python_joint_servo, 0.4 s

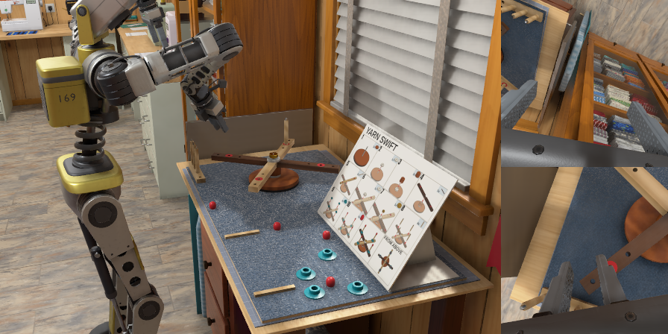R joints 108 6 -123 111 -122 55 101, 427 43 183, 50 18 -85, 34 -94 0, 29. L joints 144 81 -103 122 -71 108 -136, 324 340 438, 26 0 -97, 0 100 0, 110. Torso joints 476. Base. Camera -227 -1614 778, 38 84 -39, 90 -43 -2
right.servo_j([1.880, 0.098, -2.140, 1.941, -2.132, 0.965, 1.765])
right.gripper.move(0.029)
left.servo_j([2.518, 1.408, -1.798, 2.125, -1.231, 1.892, -2.381])
left.gripper.move(0.110)
torso.move(0.476)
base.move(0.000, 0.000, 0.000)

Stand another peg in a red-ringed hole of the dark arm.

right.servo_j([1.856, -0.020, -2.087, 2.107, -2.177, 1.142, 2.013])
left.servo_j([2.517, 1.408, -1.799, 2.125, -1.231, 1.891, -2.381])
